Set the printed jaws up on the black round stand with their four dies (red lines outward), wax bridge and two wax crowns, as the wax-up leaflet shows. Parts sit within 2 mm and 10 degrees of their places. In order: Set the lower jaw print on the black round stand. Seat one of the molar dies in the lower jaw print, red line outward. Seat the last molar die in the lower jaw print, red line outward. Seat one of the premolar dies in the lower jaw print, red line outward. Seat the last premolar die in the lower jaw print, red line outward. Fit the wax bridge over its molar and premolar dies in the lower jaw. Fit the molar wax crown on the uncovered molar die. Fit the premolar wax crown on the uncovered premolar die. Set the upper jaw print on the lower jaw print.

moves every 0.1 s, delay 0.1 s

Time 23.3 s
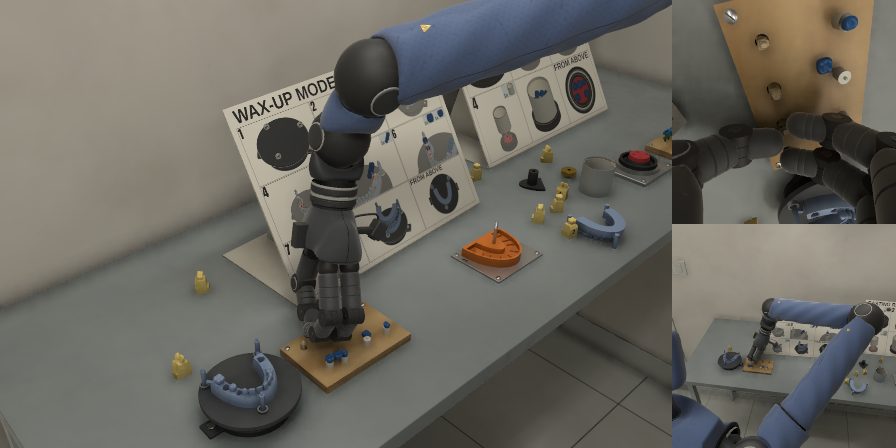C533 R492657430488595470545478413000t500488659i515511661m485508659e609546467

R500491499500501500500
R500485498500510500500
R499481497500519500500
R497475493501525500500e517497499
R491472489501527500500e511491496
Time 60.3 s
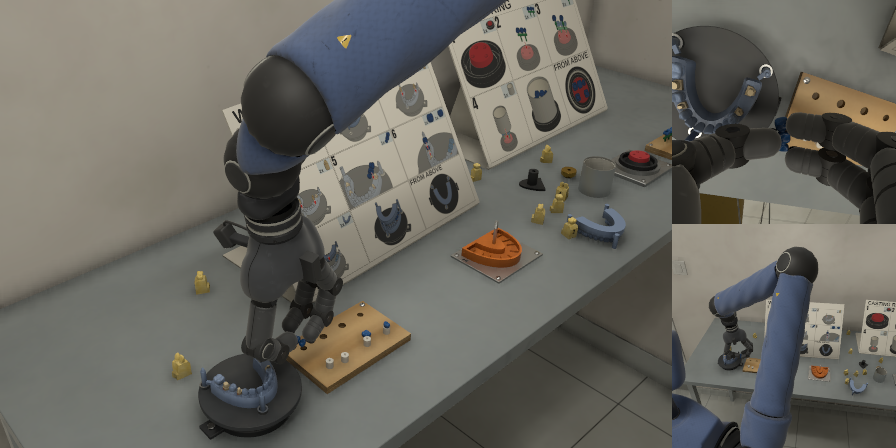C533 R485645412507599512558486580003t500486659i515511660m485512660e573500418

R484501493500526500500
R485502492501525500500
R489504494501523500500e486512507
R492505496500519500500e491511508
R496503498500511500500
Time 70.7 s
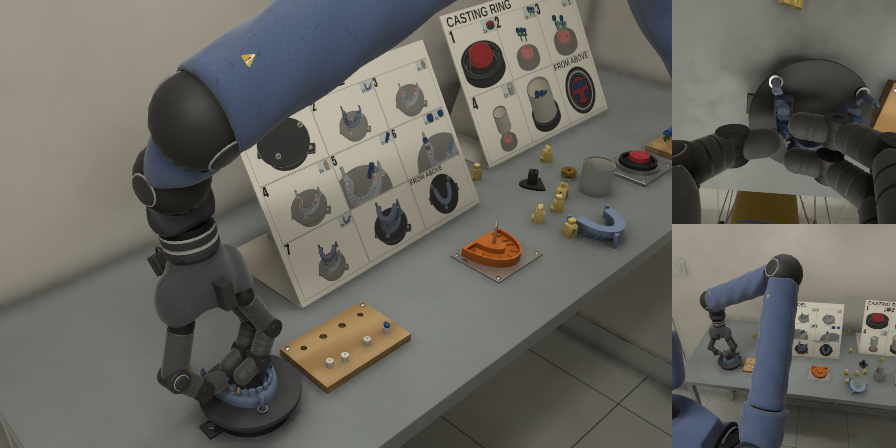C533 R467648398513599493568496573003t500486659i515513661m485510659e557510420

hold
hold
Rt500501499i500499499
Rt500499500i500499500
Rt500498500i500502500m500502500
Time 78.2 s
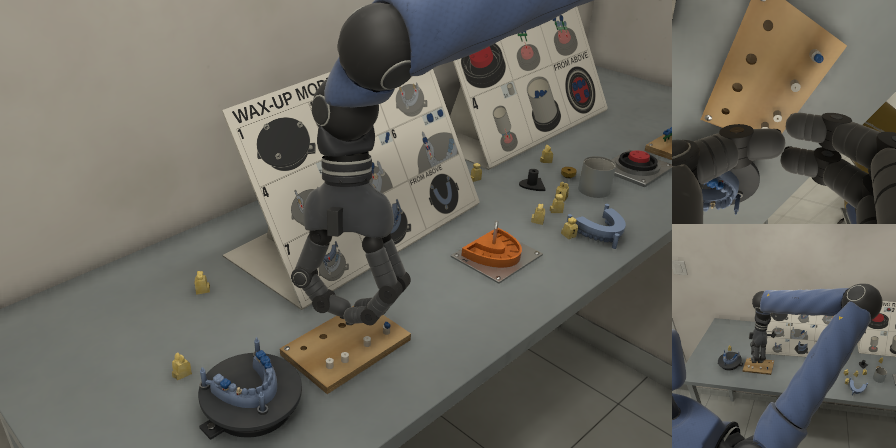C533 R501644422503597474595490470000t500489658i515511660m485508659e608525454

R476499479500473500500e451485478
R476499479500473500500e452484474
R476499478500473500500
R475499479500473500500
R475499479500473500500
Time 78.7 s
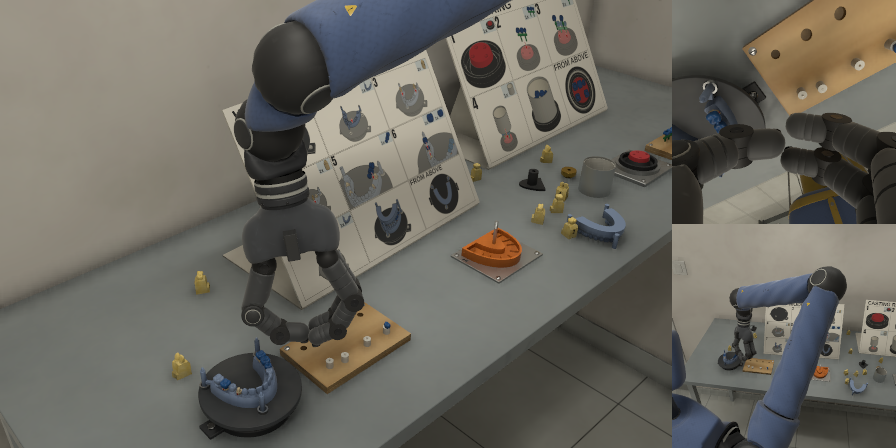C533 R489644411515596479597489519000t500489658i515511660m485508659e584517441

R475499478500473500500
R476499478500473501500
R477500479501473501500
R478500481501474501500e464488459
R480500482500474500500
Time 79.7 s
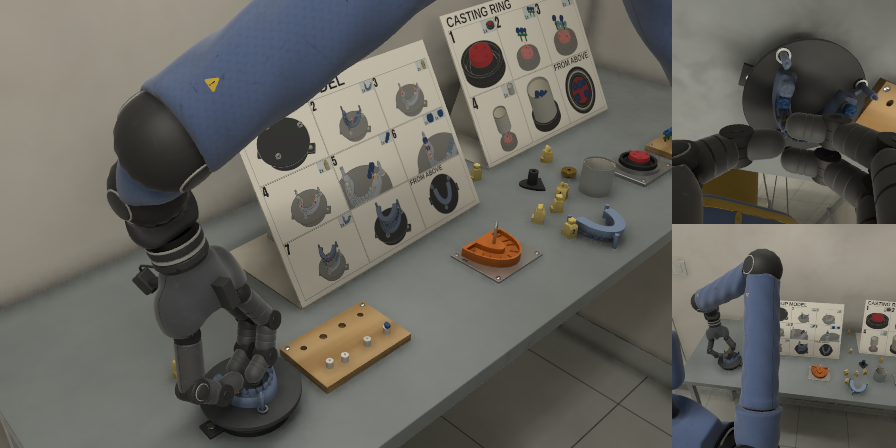C533 R471647396526596498548489587000t500489658i515511660m485508659e550505406

hold
R500499499
hold
R500495499500502500500t500499500i500501500m500502500
R501491500500506500500t500497501i500502500m500504501
R505489503500514500500t500495501i500504500m500506501
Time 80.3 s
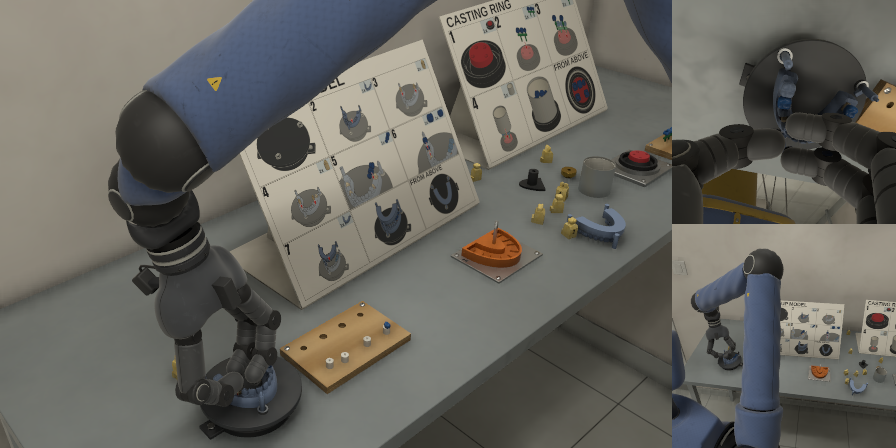C533 R471646396526597498549489587000t500489658i515511660m485509659e550505406

R510490508500523500500
R516492514500527499500m500503500
R519495516500527499500
R521497517500528500500
R521498517500528500500
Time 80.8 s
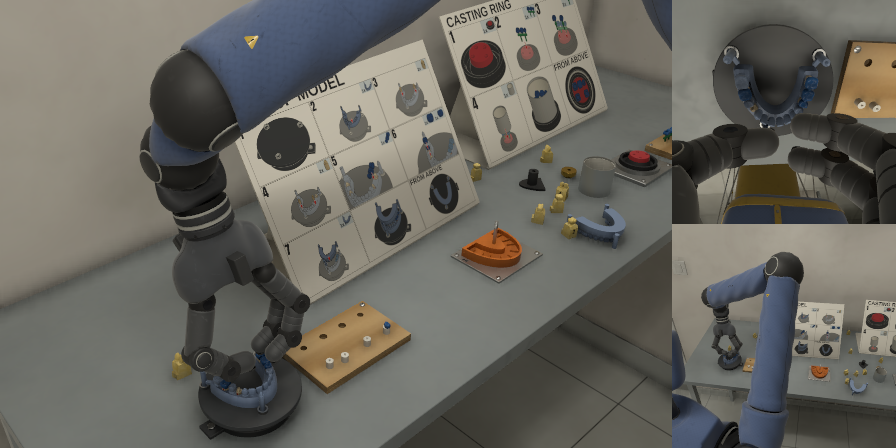C533 R477642401523597488577489562008t500484659i515514660m485514660e561508420

R522499517500528499500e536514536
R521499516500527499500
R521499516500527500500
R521499517500527500500
R522500517500527499500
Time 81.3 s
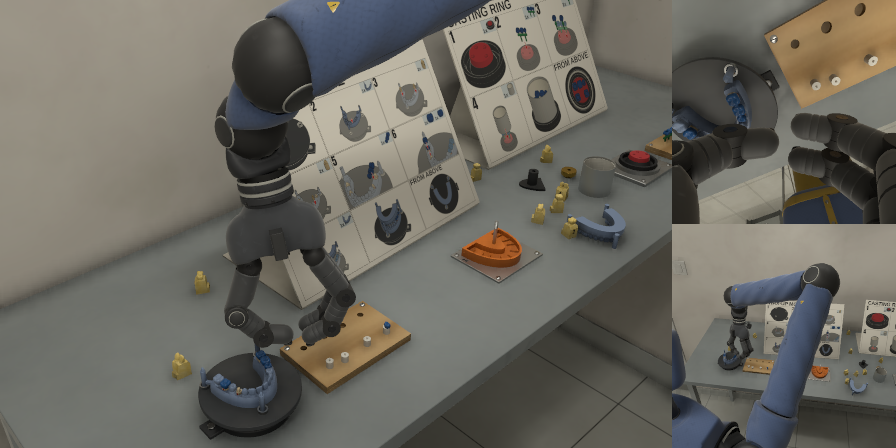C533 R488642410514597478598489517008t500484659i515515660m485515660e582516440

R521499516500527499500
R521499516500527500500e544516522
R521499516500527500500e544515519
R521499516500527500500e544516517
R521499516500527500500
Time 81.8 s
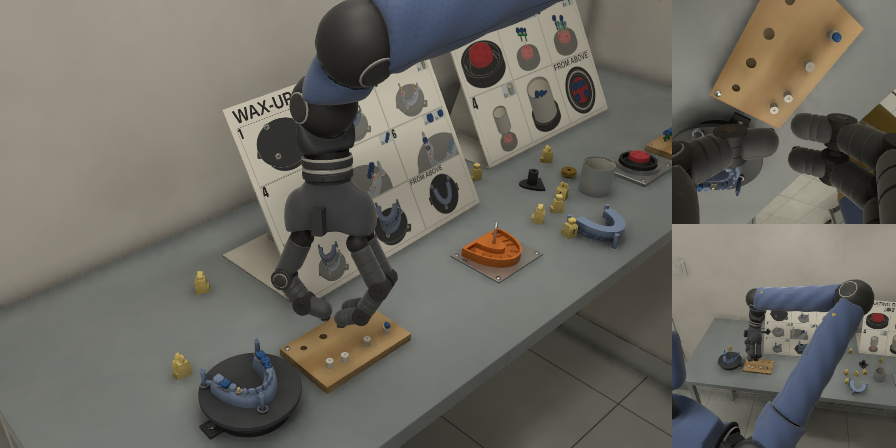C533 R499642420502596474594489468008t500484659i515515660m485515660e605524453

R521500515500527500500
R521502515500528499500
R520506515500527499500e538516509
R518510513501527499500
R513514509501527500500
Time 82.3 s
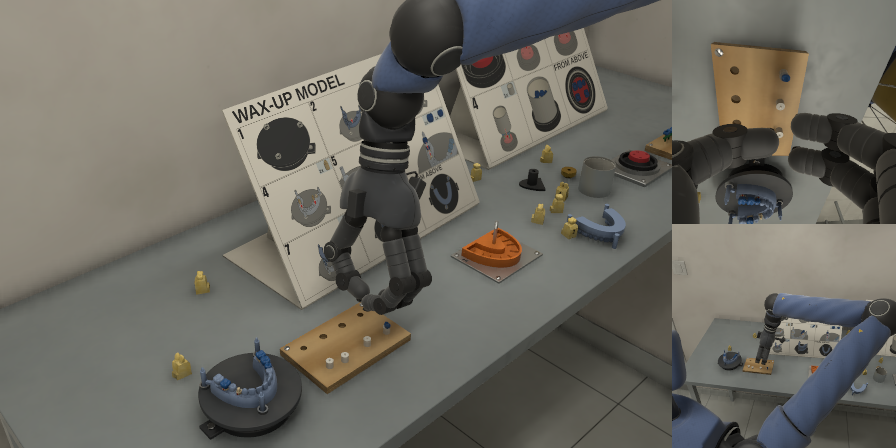C533 R510643429489596475567489427008t500484659i515515660m485515660e627533460

R508517504501527500500
R503516501500522500500
R501511499500515500500e506509504
R500505498500508500500
hold
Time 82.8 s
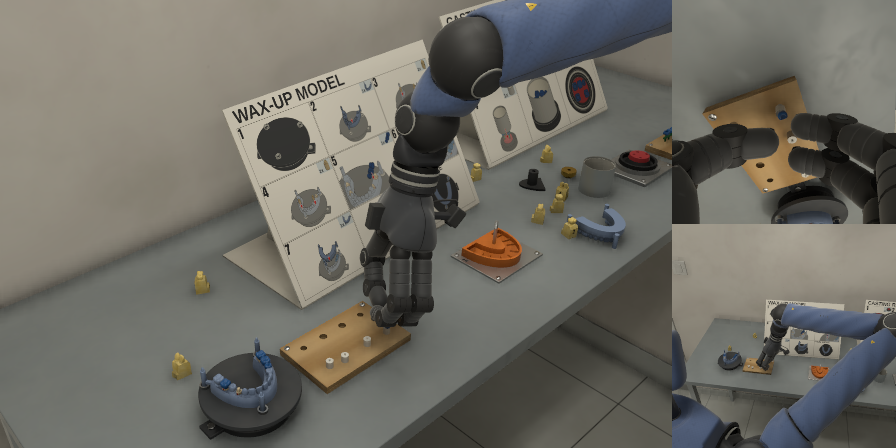C533 R513651432480596482532489406008t500484659i515515660m485515660e636540464

hold
hold
R500503499501494500500
R500507498501489500500
R499509498501491500500
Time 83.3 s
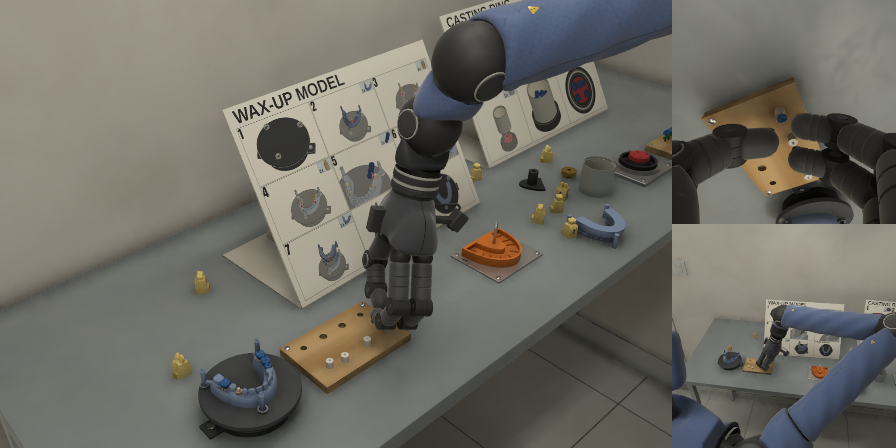C533 R513652432480596482532489406008t500484659i515515660m485515660e636541464

R499507499500496500500
R500504499
hold
hold
hold
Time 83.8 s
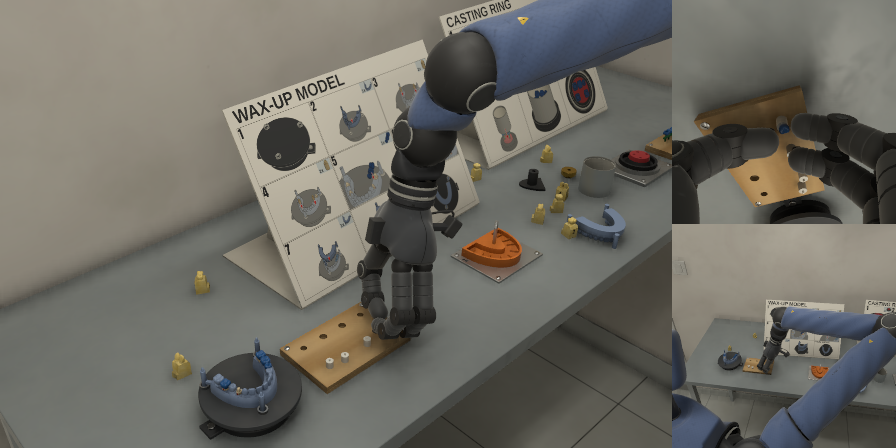C533 R513656432482596481540490409008t500484659i515515660m485515660e634542465

Rt500506500i500495500m500495500
hold
Ri500495500m500495500
Rt500500499i500499500m500498500
Rt500501498i500499499m500500499
hold
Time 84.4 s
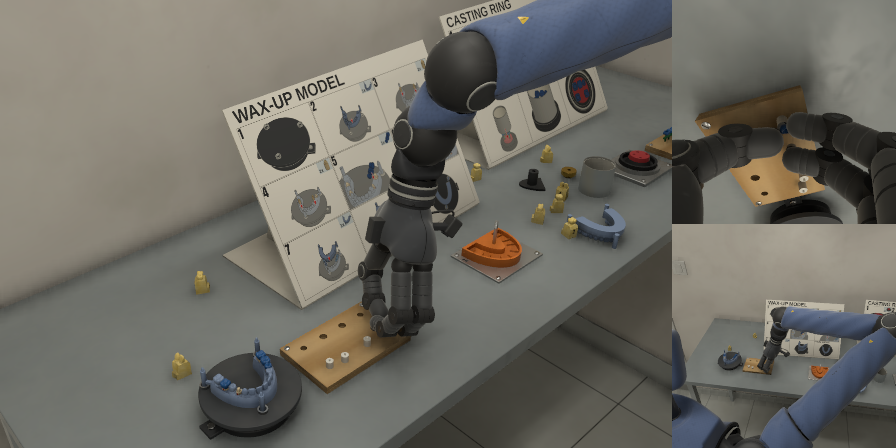C533 R513655432482596481540490409000t500488659i515511661m485510660e634542465

Rt500502499i500499499m500500499
hold
hold
R499498498i500499500
R499497499
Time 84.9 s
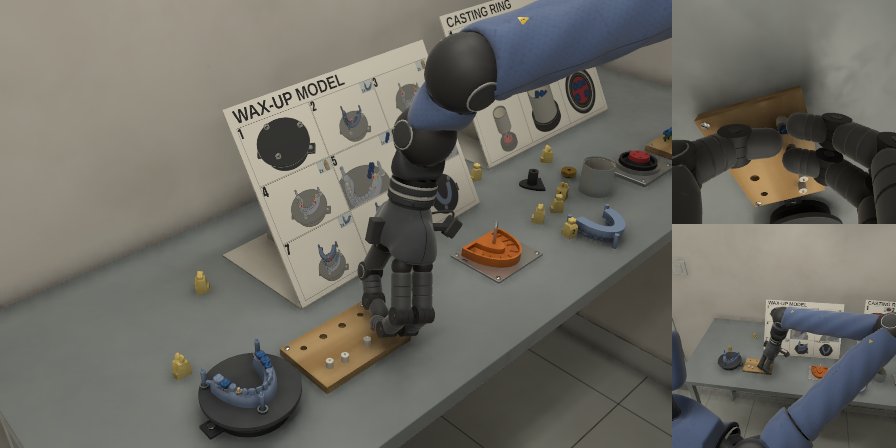C533 R513655432482596481540490409000t500487659i515511660m485510659e634542465

R499496499
R500496499
R500495498
R500494499
R499495499
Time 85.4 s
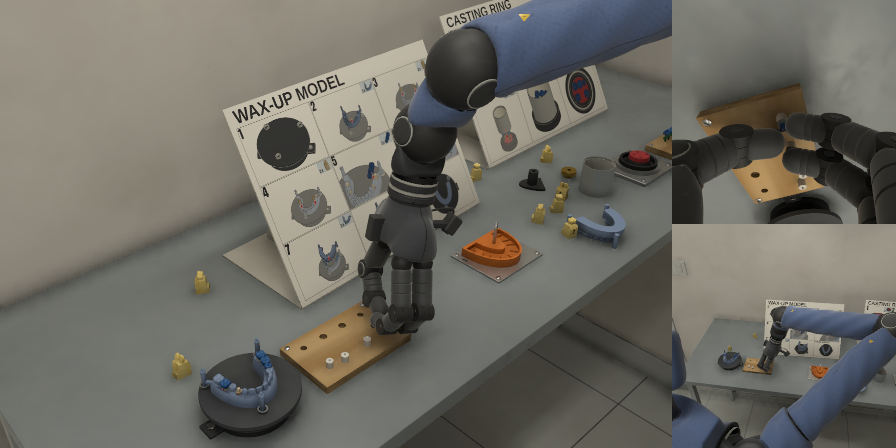C533 R513654432482596481540490409000t500489658i515510660m485510659e634542464

hold
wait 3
Rt500498501i500502500m500502501
Rt500496501i500504500m500504501
Rt500495501i500504500m500505501
hold
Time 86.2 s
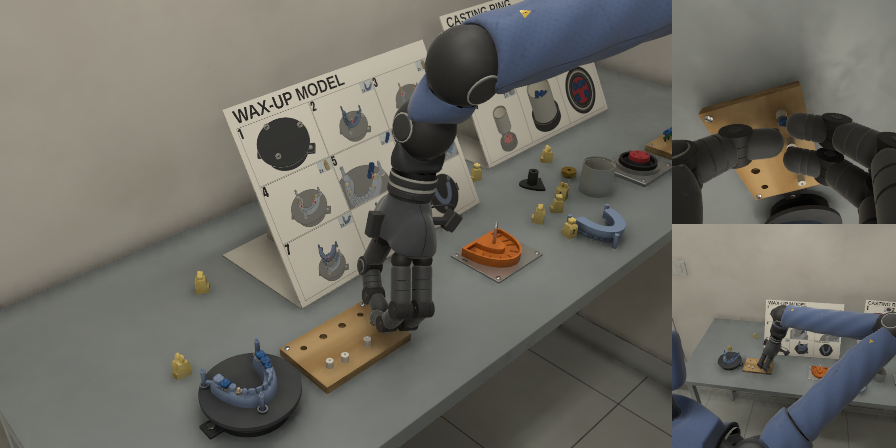C533 R513653432482596481540490409001t500487659i515512660m485511660e634541464

Rt500498500
hold
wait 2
R500499499500504500500
R500499499500508500500
R500500499500510500500e504502500
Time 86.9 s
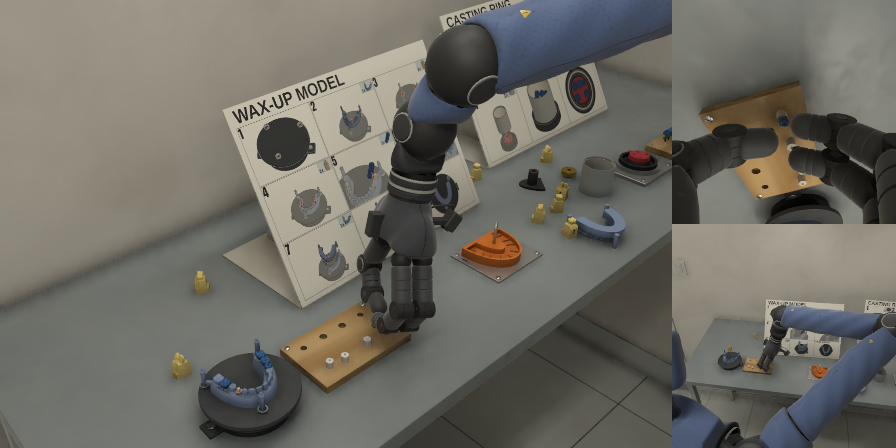C533 R513653432481596481538490408008t500484659i515514660m485515660e635541464

R499500499500511500500
R498501500500514500500
R499503500500515500500
R500503500500510500500
R500503499
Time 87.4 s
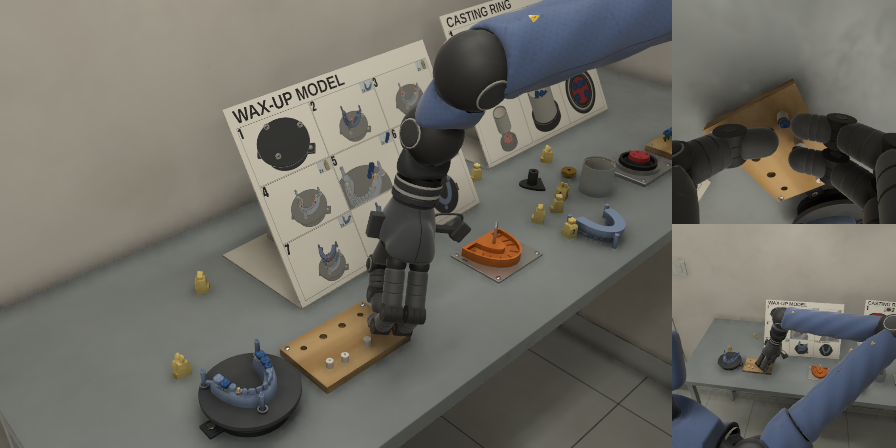C533 R513654433478596486517489402008t500484659i515514660m485515660e636543465

hold
hold
hold
Rt500506500i500495500m500495500
hold
Ri500495500m500495500
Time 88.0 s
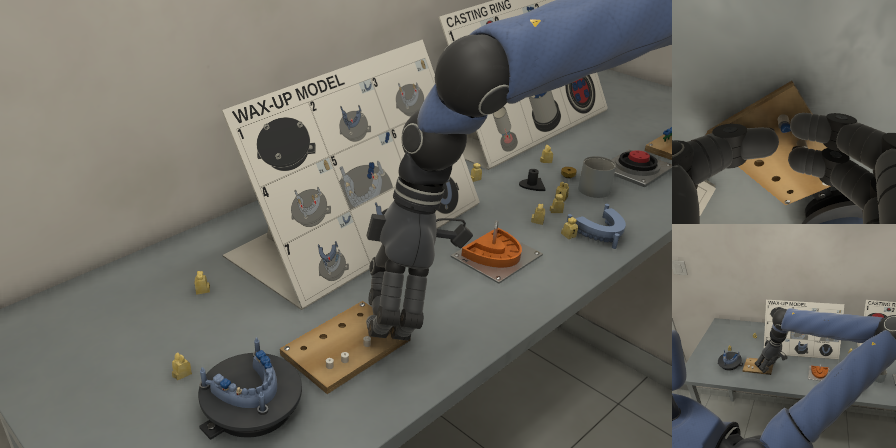C533 R513655433477596486514489402006t500485659i515514660m485514660e636543465

Rt500500499i500499499
Rt500501498i500497498m500499499
hold
Rt500502499
hold
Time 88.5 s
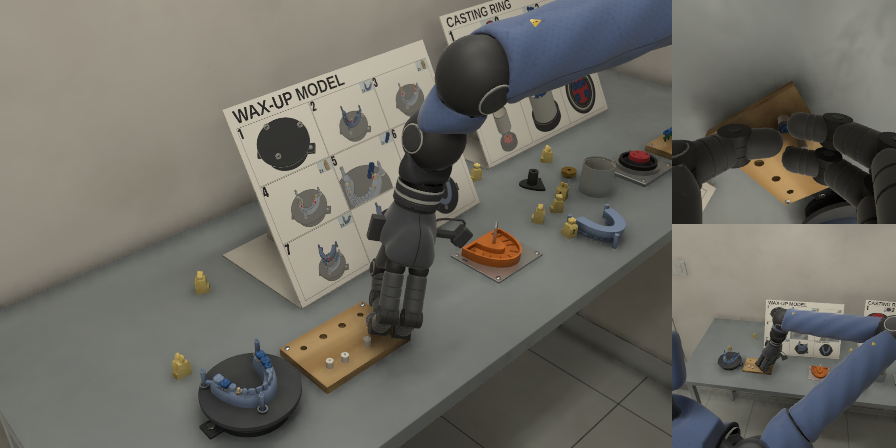C533 R513655433477596486514489402001t500487659i515512661m485509660e636543465

hold
R500498498
R500497498
R499496499
R499496499
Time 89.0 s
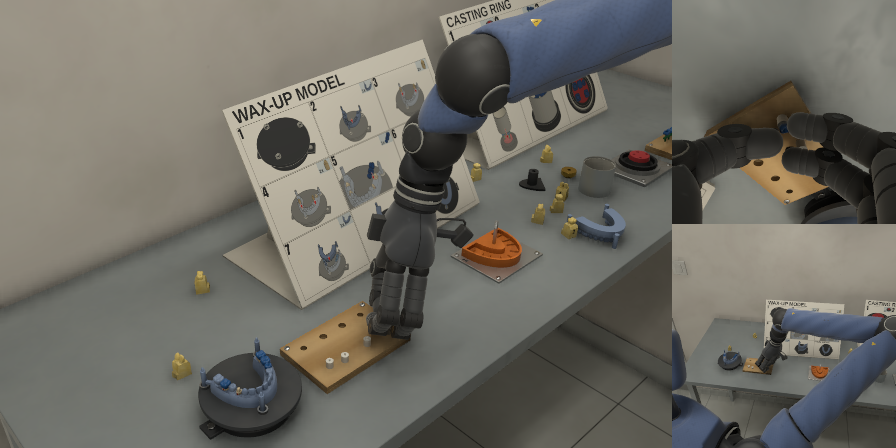C533 R513655432477596486514489402001t500487659i515512661m485509659e637543465

R499495499
R500494499
hold
hold
hold
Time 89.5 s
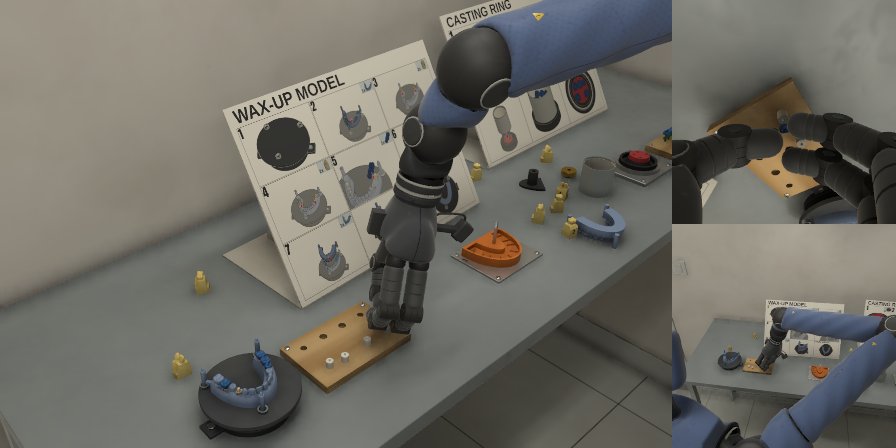C533 R513653433477596486514489402001t500487659i515512661m485509659e637543465

R499495498
R499490498500498500500
R498485498500490500500e499491495
R496483497500480500500e494488494
R491483492500474500500e485488495
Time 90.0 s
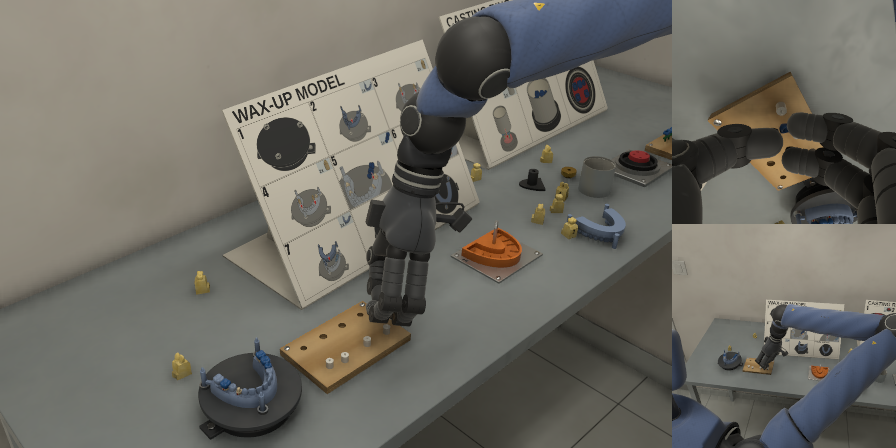C533 R513649432479596484523489403001t500487659i515512661m485509659e637540463

R486486488500473500500e477489496
R483492486500472500500e470489496
R481496485500472500500e466490496
R481498484500473500500e463490495
R481499483500473500500e462490494
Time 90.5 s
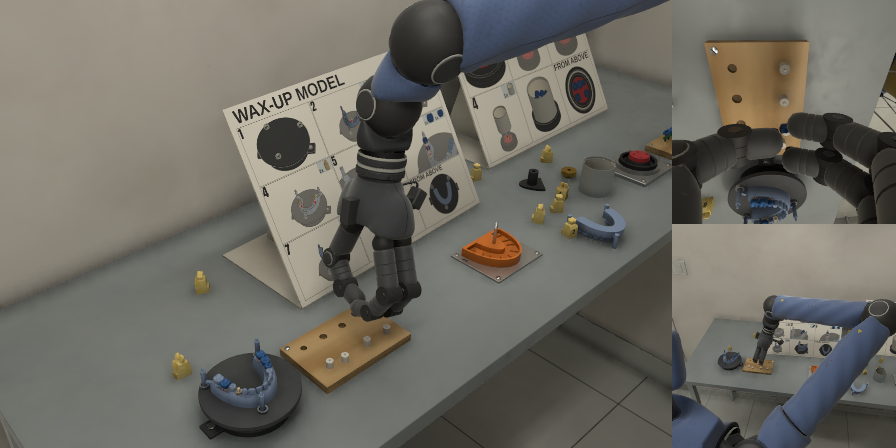C533 R505645426489596476567489426001t500487659i515512661m485509659e624533460

R481499484499472500500e460489492
R481499484499472500500
R481499484500473500500
R481499483500473500500
R481498483500472500500
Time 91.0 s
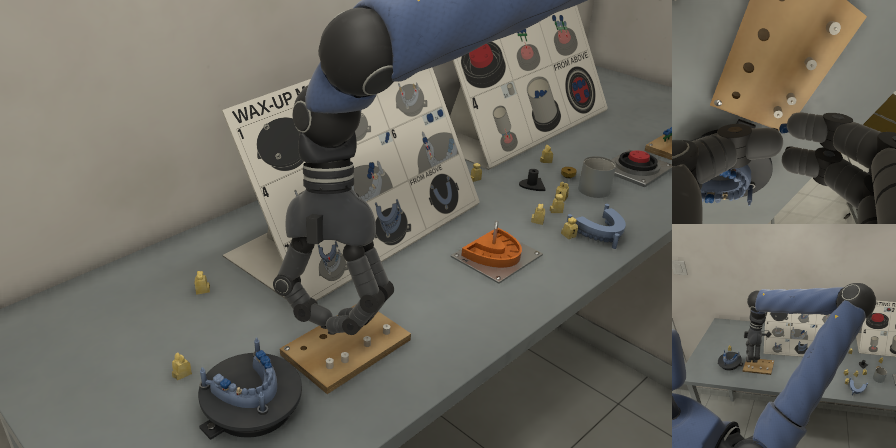C533 R497645419501596473592488463001t500487659i515512661m485509659e603527455

R481498483500473500500e457483476
R481499483500473500500
R481499483500472500500
R481499483500472500500
R481499483500472500500
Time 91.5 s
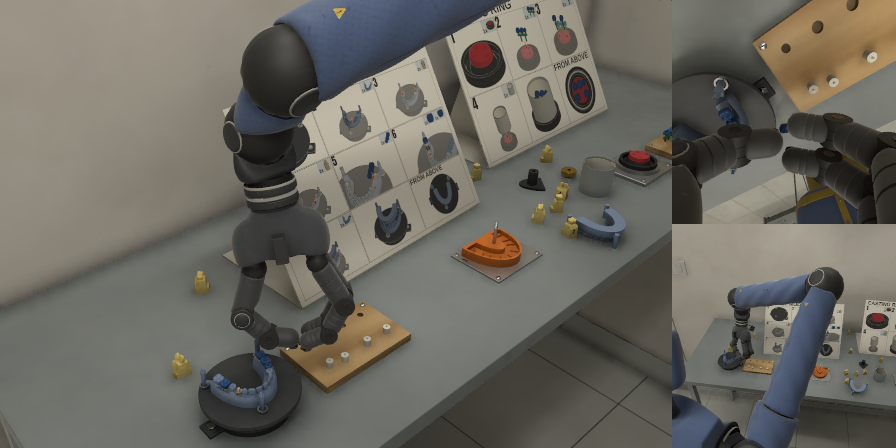C533 R487645410516596477598488517001t500487659i515512661m485509659e581518442

R481499483500473500500
R481499482500473500500
R481499482501472501500
R482500483501472500500e465485457
R483500484500473500500e468487456
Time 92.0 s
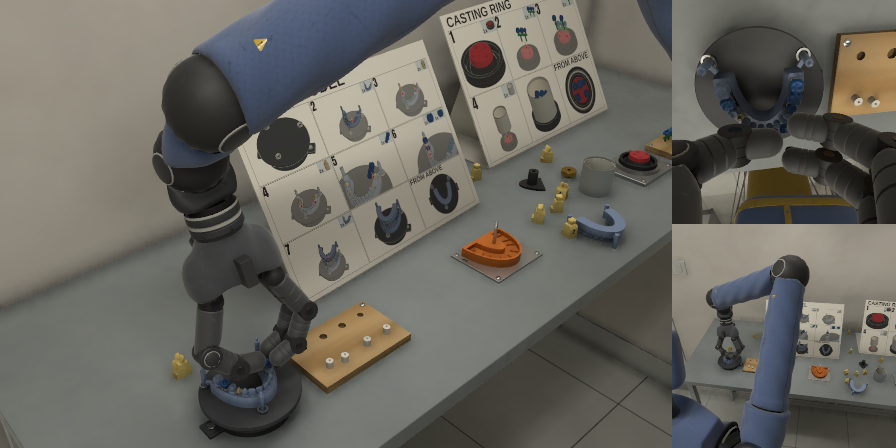C533 R477645401525596488577488562001t500487659i515512661m485509659e561510423

R484501485500473500500e471490460
R489504488500476500500e477493467
R493505492500480501500
R497504496500488501500
hold
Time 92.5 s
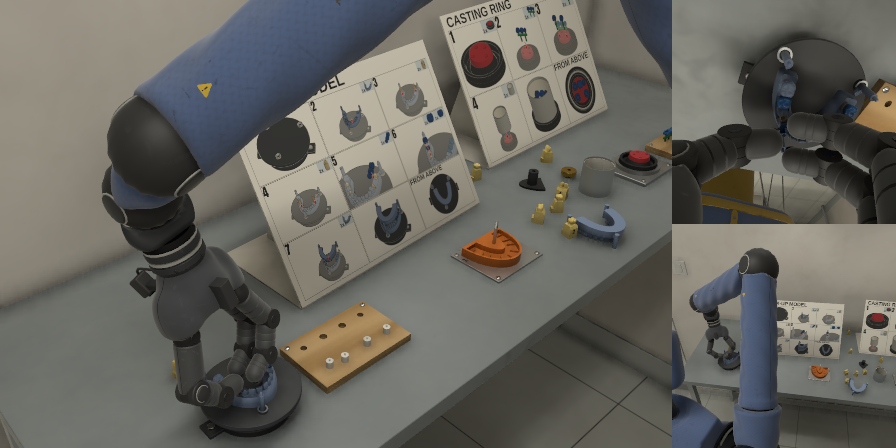C533 R471647396528596499545487589001t500487659i515512661m485509659e548505403

hold
hold
hold
hold
R501499499501503501500
R501500499501506502500
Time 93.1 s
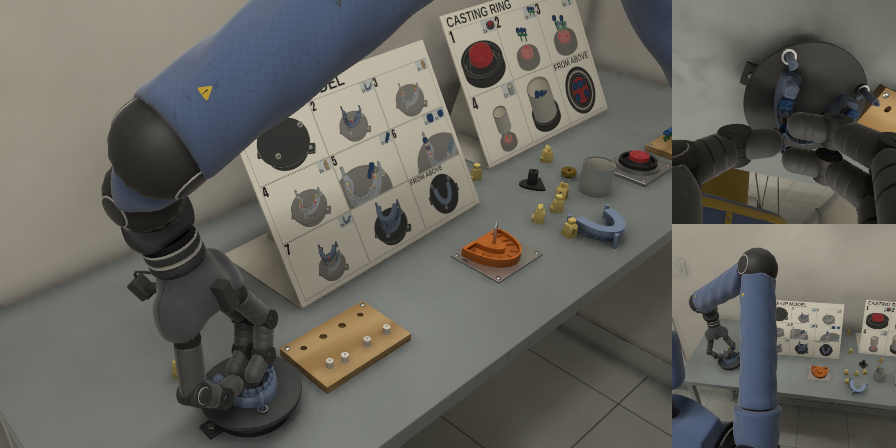C533 R471647396528596500543488589001t500487659i515512661m485509659e548504402

R501502499501505501500
R500503499i500496498
R499503499
R499502499
R500502499
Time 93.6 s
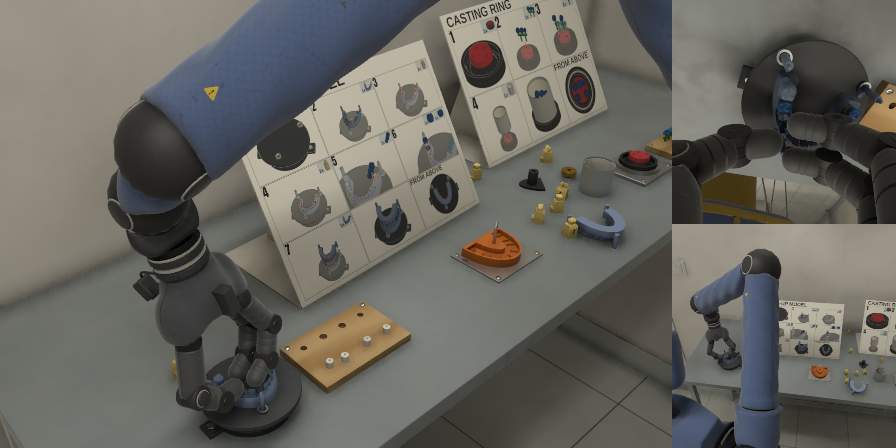C533 R471648396526596499549487586001t500487659i515512661m485509659e549505405

hold
R500500499
hold
hold
Rt500501500i500498499
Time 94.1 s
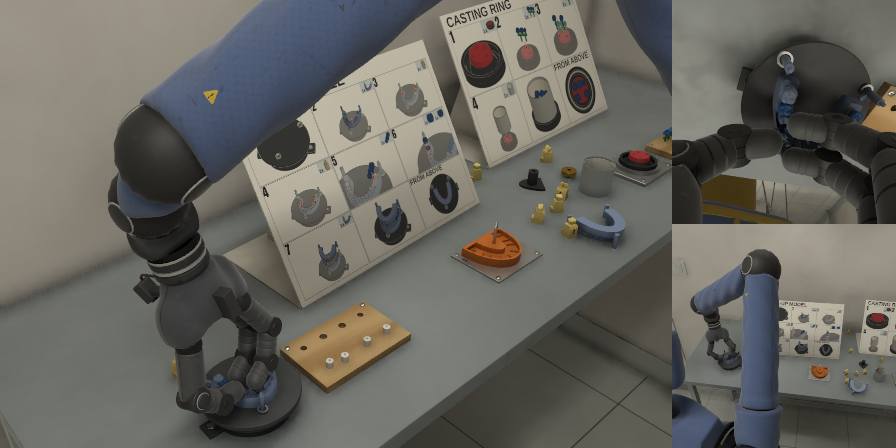C533 R471649396526596499549487586001t500487659i515512661m485509659e548506405

Ri500499500
Rt500499500i500501500m500501500
Rt500497500i500503500m500503500
Rt500496500i500504500m500504500
Ri500503500m500504500
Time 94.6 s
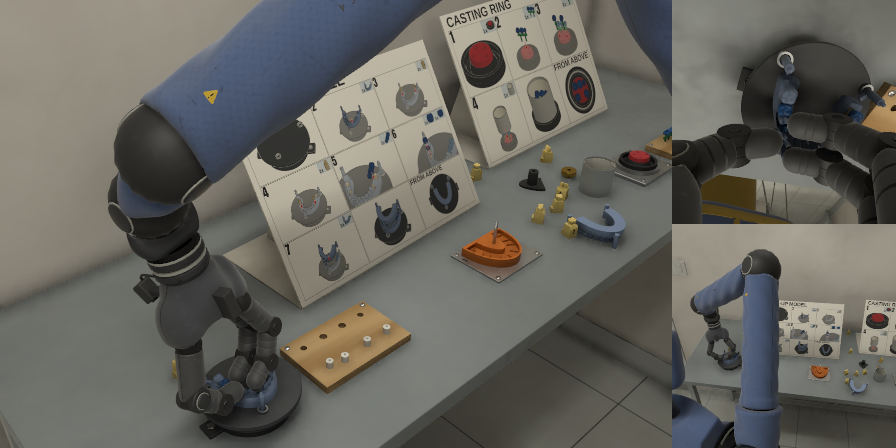C533 R471649396526596500549487586002t500486659i515512661m485510659e548506405

Ri500501500
Rt500500499
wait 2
R500497499
R500493499
R500488499
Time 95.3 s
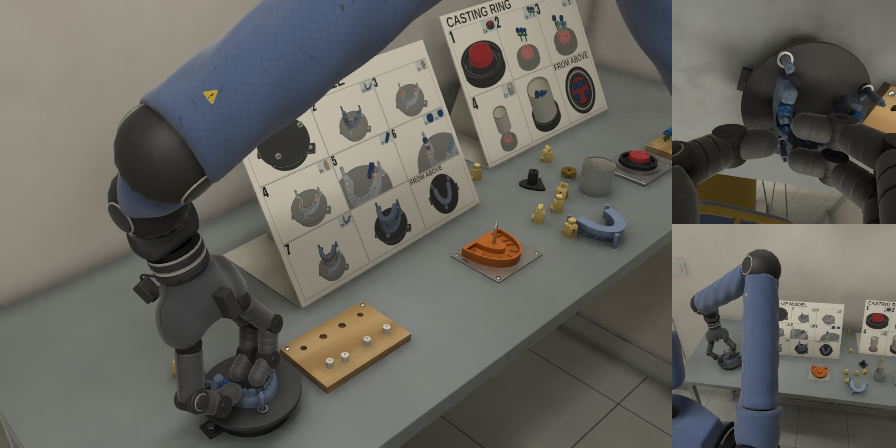C533 R471649396526596499549487586008t500484658i515515661m485514660e548506405

R500482499
R500478499
R501476499
R501478499
R500486499
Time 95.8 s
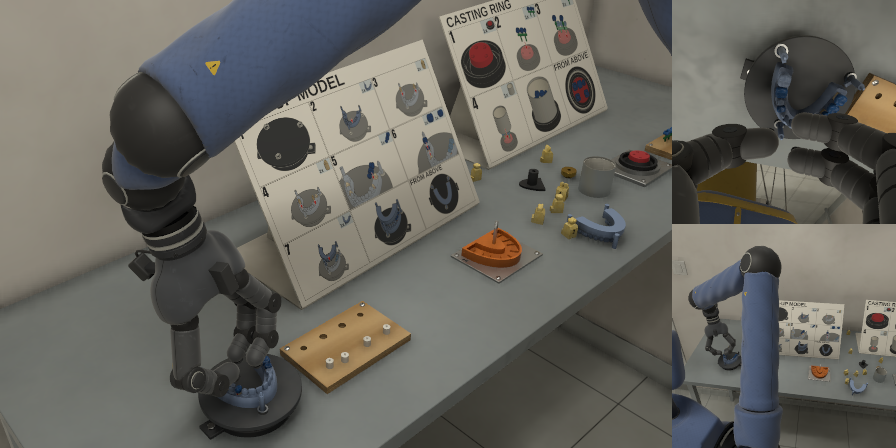C533 R471640396526597500549487587008t500484658i515515661m485514660e552501402

hold
R500499499500500500500
R500499499
Rt500499502i500501501m500501502
Rt500488511i500511509m500513511
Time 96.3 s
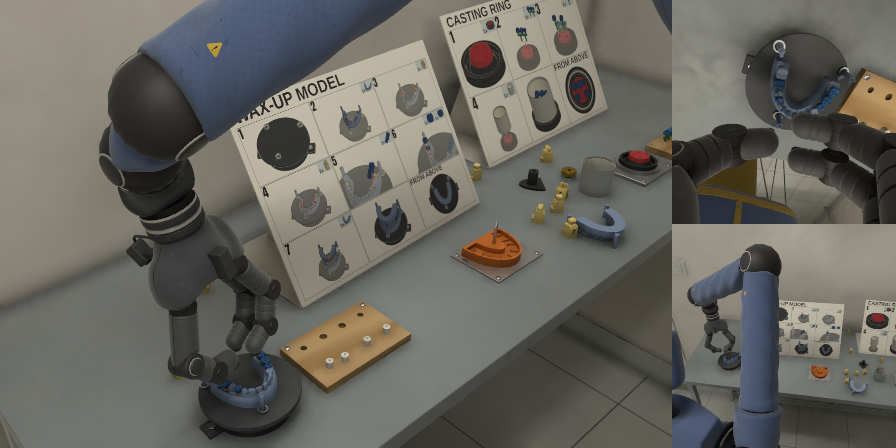C533 R471637396526597499549487586008t500484658i515515661m485514660e554500401

Rt500465521i500537520m500538521
Rt500440518i500560518m500561518
Rt500442508i500557508m500557508
Rt500462499
Rt500480495i500520496m500520496
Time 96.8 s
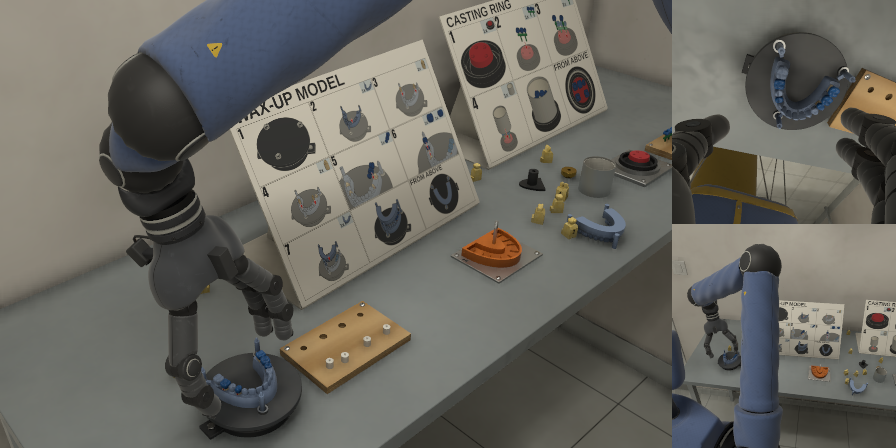C533 R471637396526597499549487586119t500428681i515570682m485571682e554500401

Rt500491497
hold
Rt500501500i500499499m500499499
R506499503500503501500t500512500i500489500m500490500
R515499509500505501500i500488500m500489500
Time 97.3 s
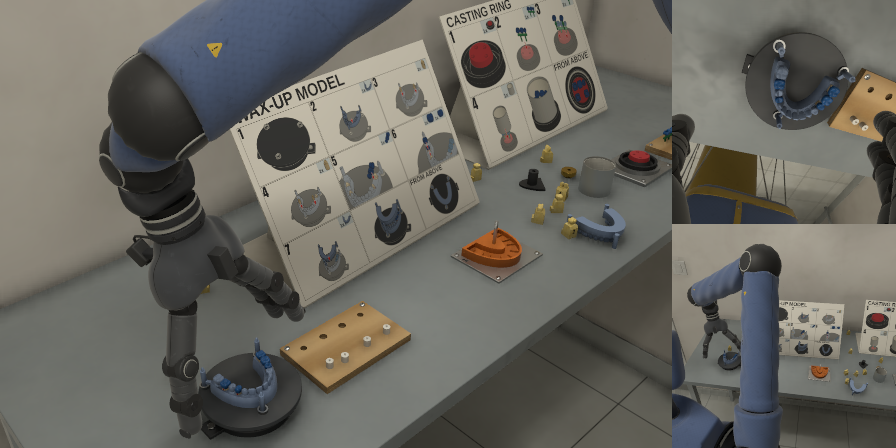C533 R471637396526597499549487586152t500408677i515590678m485590678e554500401

R526499518500507502500t500510499i500489499m500489499
R534499524500507502500t500508499i500489499m500490499
R541499528501507502500t500507500i500489500m500489500
R545499530501507502500t500506500i500488500m500488500e545495524
R546498531501507502500t500506500i500487500m500488500e548496522
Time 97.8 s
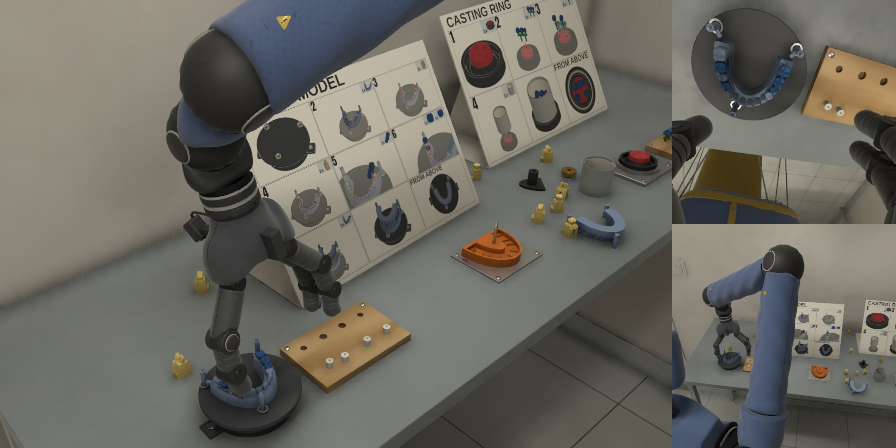C533 R485637406522597497558489580122t500426677i515570678m485571678e569499413

R546498532500507502500t500507500i500488500m500489500e548498520
R546499532501507502500t500508500i500488500m500488500e547499518
R546499532501507501500t500508500i500488500m500488500e548504522
R546499531501507501500t500509500i500488500m500488500e551512529
R545499531501507501500t500509500i500488500m500488500e551512525
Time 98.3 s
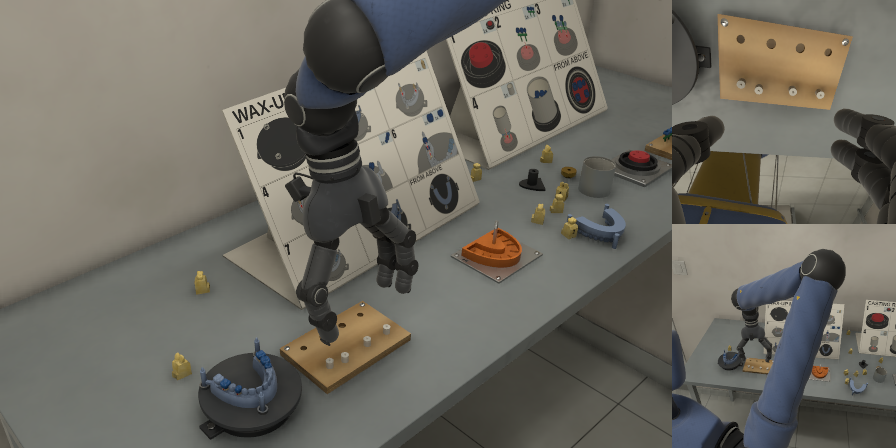C533 R509637424517598495569491572094t500436677i515552678m485553678e595498424

R546498533501507501500t500510500i500488500m500488500e549507516
R546498531501507501500t500509500i500488500m500488500
R545498531502507501500t500511500i500488500m500488500e553516519
R546499531502507501500t500512500i500488500m500488500e557532530
R546500533502507501500t500512500i500495500m500489500e559538531
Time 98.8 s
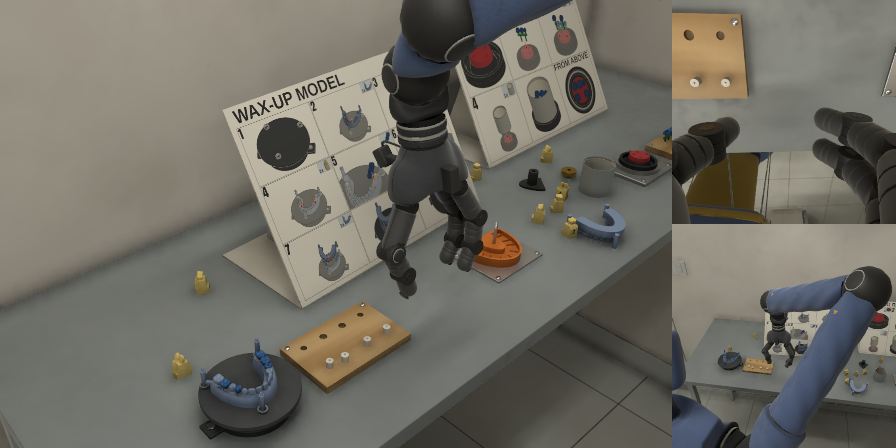C533 R531637440514599494577494563065t500449677i515536678m485538678e624504435

R547499533501507501500t500512500i500495500m500495500e557536524
R546498532502507500500t500512500m500496500e551526512
R545498531502507500500i500499500m500499500e546518502
R545498531502507500500t500505499i500494499m500494499e544514497
R546498532502507501500t500502500i500499500m500499500e544514495
